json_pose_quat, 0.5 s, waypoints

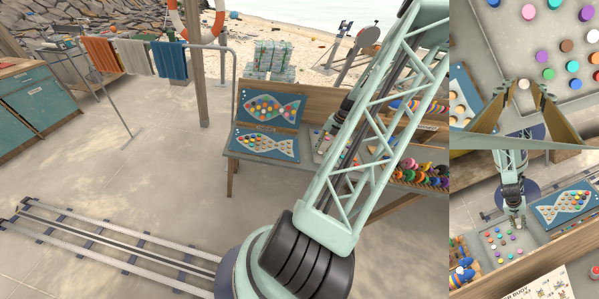R 363 -694 38, 0 0 -100, -95 -33 0, 41. Base. Camera 50 174 772, 60 -32 -73, -46 -89 0
{"arm": {"position": [0.363, -0.694, 0.038], "rotation": [0.000, 0.814, -0.581, -0.002], "gripper": 0.041}, "base": [0.000, 0.000, 0.000]}

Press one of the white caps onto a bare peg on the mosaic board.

{"arm": {"position": [0.362, -0.694, 0.033], "rotation": [0.000, 0.814, -0.581, 0.000], "gripper": 0.001}}
